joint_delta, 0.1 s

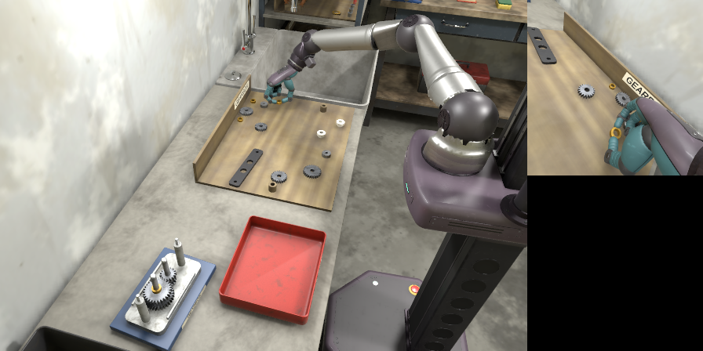R joints 74 84 57 51 -23 56 -64, 535 -410 898, -6 17 -98, 95 32 0, 7, tips 17 30 106, 18 61 108, 6 43 67, -10 41 60, -21 40 54. Torso joints 771. Base. Camera 357 810 1697, 13 -72 -68, -98 -20 1

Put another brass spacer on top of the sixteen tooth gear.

R501496501501501503501497t500501499i501496498m500500500r500500500l500500500 B500500500
